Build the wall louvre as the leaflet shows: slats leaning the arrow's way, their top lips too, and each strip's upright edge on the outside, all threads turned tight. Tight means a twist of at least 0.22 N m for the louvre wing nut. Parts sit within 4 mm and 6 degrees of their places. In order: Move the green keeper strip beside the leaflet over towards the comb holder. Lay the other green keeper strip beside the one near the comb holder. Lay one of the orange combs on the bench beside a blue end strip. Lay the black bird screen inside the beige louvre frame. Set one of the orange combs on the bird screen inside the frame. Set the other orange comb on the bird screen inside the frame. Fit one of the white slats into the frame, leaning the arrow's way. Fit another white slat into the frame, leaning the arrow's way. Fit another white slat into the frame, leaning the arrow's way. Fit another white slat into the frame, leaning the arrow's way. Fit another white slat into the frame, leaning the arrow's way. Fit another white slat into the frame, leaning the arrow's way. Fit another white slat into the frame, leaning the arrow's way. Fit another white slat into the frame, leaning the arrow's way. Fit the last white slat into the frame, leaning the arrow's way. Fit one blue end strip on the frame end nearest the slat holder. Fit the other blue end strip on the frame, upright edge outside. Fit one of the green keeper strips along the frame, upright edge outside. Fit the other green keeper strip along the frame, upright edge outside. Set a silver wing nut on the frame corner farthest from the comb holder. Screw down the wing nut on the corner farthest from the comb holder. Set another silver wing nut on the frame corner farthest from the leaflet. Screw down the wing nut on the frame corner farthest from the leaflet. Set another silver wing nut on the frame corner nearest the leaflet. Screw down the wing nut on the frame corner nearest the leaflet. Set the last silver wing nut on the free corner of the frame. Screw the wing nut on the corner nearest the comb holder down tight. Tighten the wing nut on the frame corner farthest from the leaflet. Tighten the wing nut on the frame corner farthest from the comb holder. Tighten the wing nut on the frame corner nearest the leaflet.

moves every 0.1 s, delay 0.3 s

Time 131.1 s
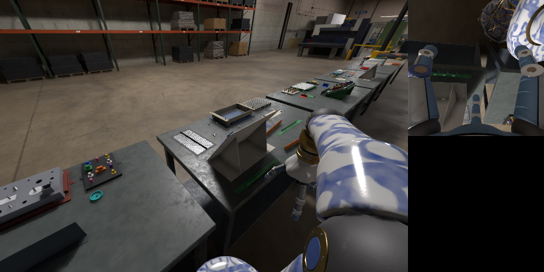C534 R570608328500600499402500478142t500418647i571541647m429541647e531538258 E487534

hold
R500497500
R500490500e500491500
R500482500e500482500
R500477500e500478500
R500477500e500479500
R500480500e500480500
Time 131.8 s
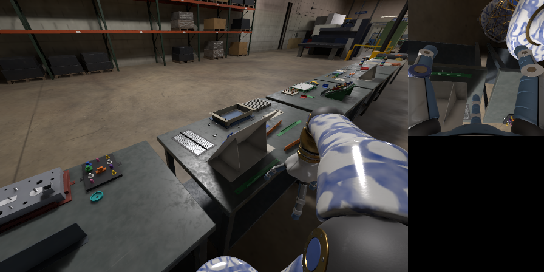C534 R570607328500600499402500478142t500418647i571541647m429541647e531538258 E487534

R500487500e500482501
hold
hold
hold
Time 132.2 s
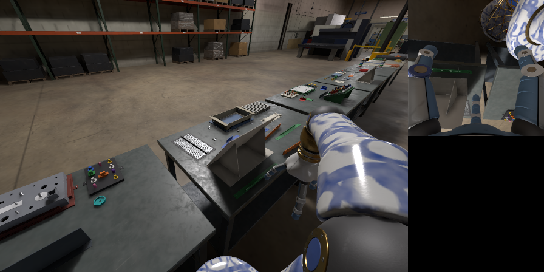C534 R570608328500600499402500478142t500418647i571541647m429541647e531538258 E487534

hold
hold
R500502504500502500500t500504500i496498500m504498500
R499506508500505500500t500510500i492495500m508495500
R499507510500506500500t500512500i490494500m510494500
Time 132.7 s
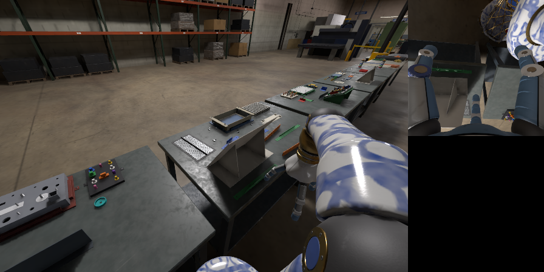C534 R570608328500600499402500478142t500418647i571541647m429541647e531538258 E487534

R500507509500506500500t500510500i491495500m509495500
R500508510500506500500t500507500i491495500m509495500
R499510513500507500500t500505500i491495500m509495500
R499512515500509500500t500505500i491495500m509495500
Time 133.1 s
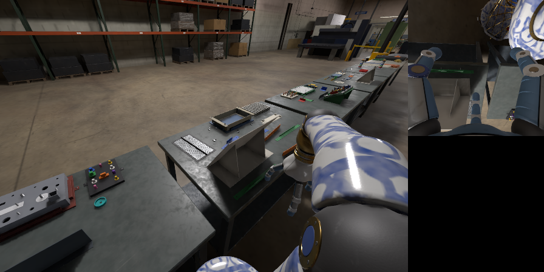C534 R570611331500600499401500485125t500429647i561535647m439535647e531537261 E487534

R499513516501510500500t500506500i491495500m509495500
R498513516501510500500t500507500i491495500m509495500
R498514517500511500500t500508500i491495500m509495500
R499514518500511500500t500508500i490494500m510494500
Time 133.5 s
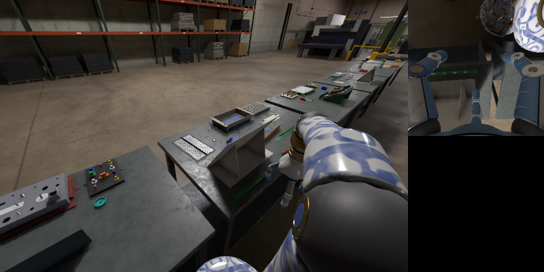C534 R569616338500600499400500499101t500438647i549529647m451529647e532537268 E487534

R499515519501511500500t500508500i490494500m510494500
R499515519501512500500t500508500i490494500m510494500
R499515519501512500500t500508500i489494500m511494500
R499516519500512500500t500511500i489494500m511494500
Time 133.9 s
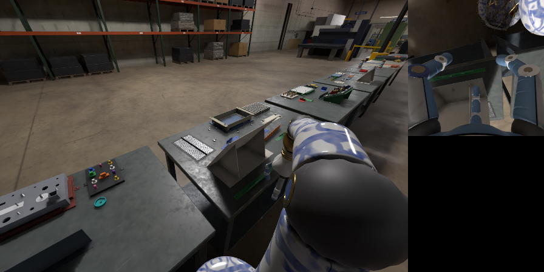C534 R569622345500600499401500513080t500447647i540523647m460523647e534538276 E487534

R499515519500512500500t500512499i489493499m511493499
R499515519501512500500t500513499i489493499m511493499
R498515519501511500500t500513500i495497500m505497500
R498515519501511500500t500512500i496498500m504498500
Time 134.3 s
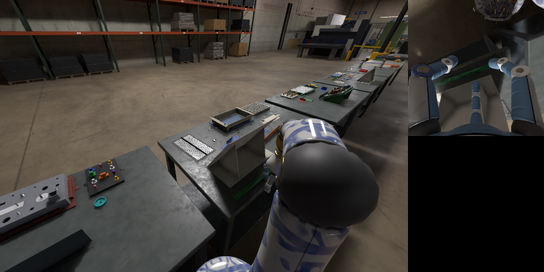C534 R568629353500600499405500531053t500458647i527516647m473516647e535540286 E487534

R499516519500512500500t500511500i497499500m503499500
R499515518500512500500t500504498i491495497m509495497
R499515518501511500500t500501500i498499500m502499500
R499515518501511500500t500502500i497498499m503498499
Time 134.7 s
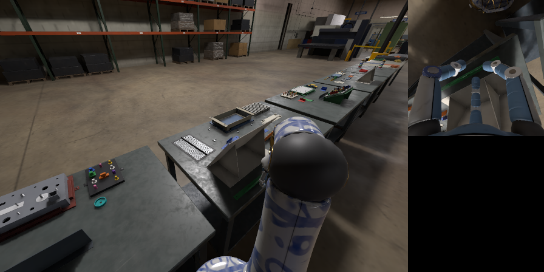C534 R568636363500600499413500550029t500476647i519511647m481511647e536543295 E487534

R499514518501511500500t500510497i491495495m509495495
R499513517500510500500t500502501i502501501m498501501
R499511514500509500500t500499501
R499510512501508500500
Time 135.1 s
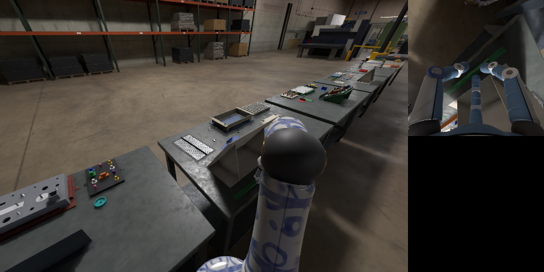C534 R567642370500600499422500562020t500479646i514508646m486508646e536546304 E487534

R499509511501507500500
R499508511500507500500
R499507509500506500500
R500506507501504500500
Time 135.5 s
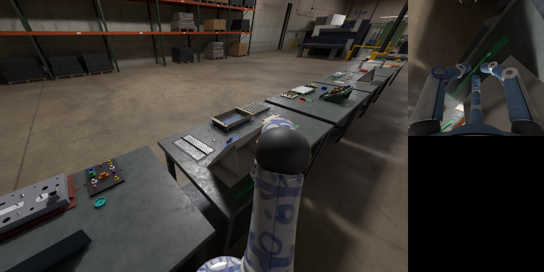C534 R567647376500600500431500572022t500480646i516509646m484509646e536550310 E487534

R500504505501503500500
R500503504500503500500
R499503504
R499502502500501500500
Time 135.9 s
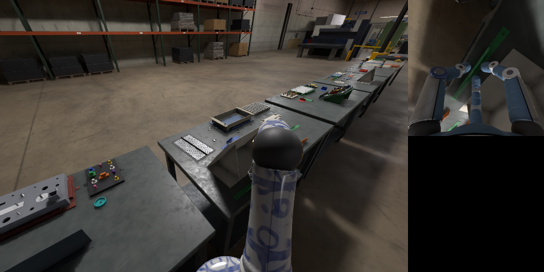C534 R567650380500600500437500578023t500480646i517510647m483510647e536552313 E487534

hold
hold
R507507509
R514516518
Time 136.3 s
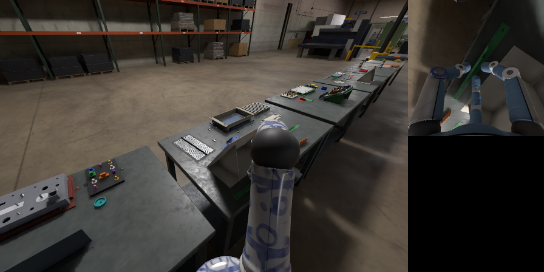C534 R566651381500600500439500579023t500480646i517510647m483510647e536553314 E487534

R519525525
R521528528
R522528529
R521527527
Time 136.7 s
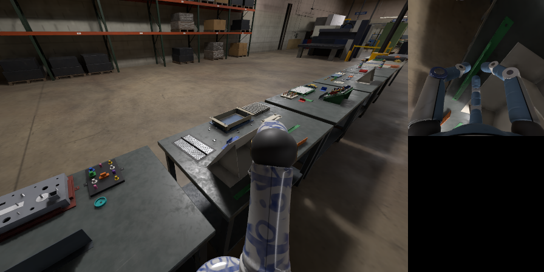C534 R570656386500600499439500579023t500480646i517510647m483510647e540559322 E487534

R515525520
R509522512
R504518505
R501515501
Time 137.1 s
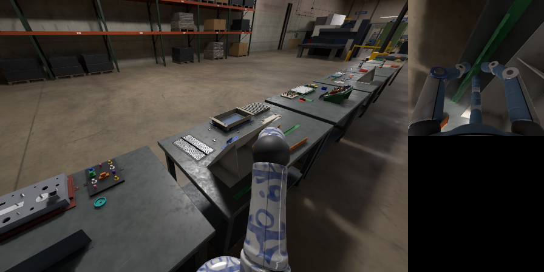C534 R579668397499600499439501579023t500480646i517510647m483510647e546573333 E487534

R500508499
hold
R500500500
hold
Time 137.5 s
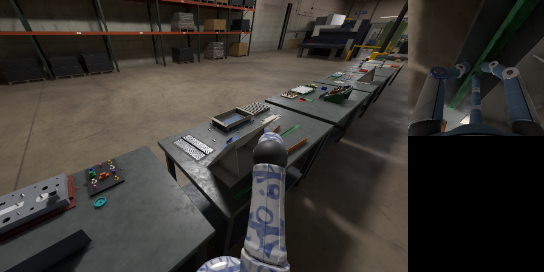C534 R581676400500600500439500579023t500480646i517510647m483510647e547576335 E487534

Rt500502500i498499500m503499500
Rt500505500i496497500m504497500
Ri496497500m505497500
Rt500505500i495497500m505497500
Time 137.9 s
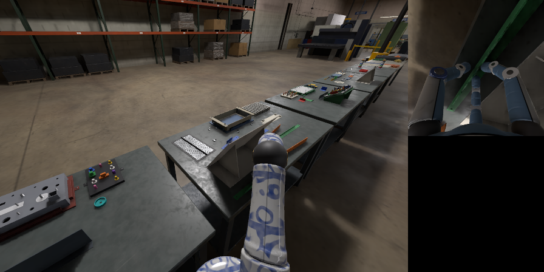C534 R581676400500600500439500579021t500481646i516509647m484509647e547576335 E487534

Rt500505500i495497500m505497500
Rt500505500i495497500m505497500
Rt500505500i495497499m505497499
Rt500499500i494497499m505497499
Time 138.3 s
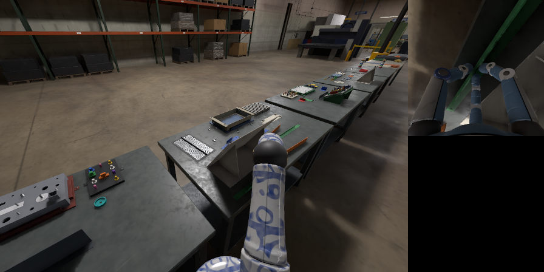C534 R581676400500600500439500579008t500488647i511506647m490506647e547576335 E487534

Rt500501499i496498499m502499499
Rt500510495i489493493m511493493
Rt500520490i481488485m521487484
Rt500524485i473484476m527484476
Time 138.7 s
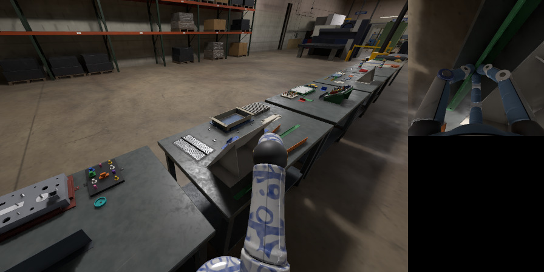C534 R581676400500600500439500579003t500488647i507504647m493504647e547576335 E487534

R500497500t500522486i474484477
R500487500t500522486
R500476499m526484478
R501468497
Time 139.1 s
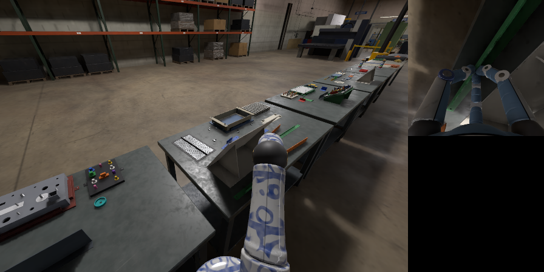C534 R581675399500600500439500579000t500491646i505504646m495504645e547576335 E487534

R503465495
R507464492
R509464490
R508472491
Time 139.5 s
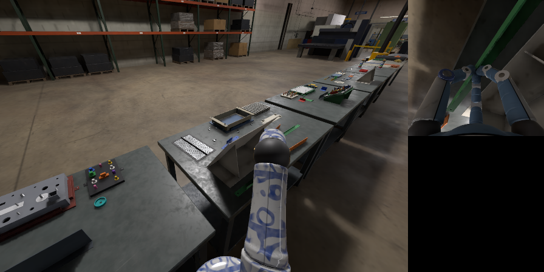C534 R581663398500600500439500579000t500491646i505504646m495504646e547570331 E487534

R505483494
R502492497
hold
hold
